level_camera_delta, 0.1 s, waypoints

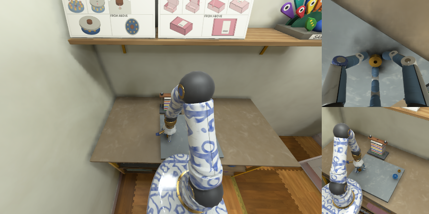R 57 740 365, 0 100 1, -2 -1 100, 38, tips 0 -27 146, 23 13 146, -23 13 146. Base. Camera 776, 0 75 66, 100 0 0

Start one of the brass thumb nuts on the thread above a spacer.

R500500500500501500491t500505500i496498500m504498500 B500500500
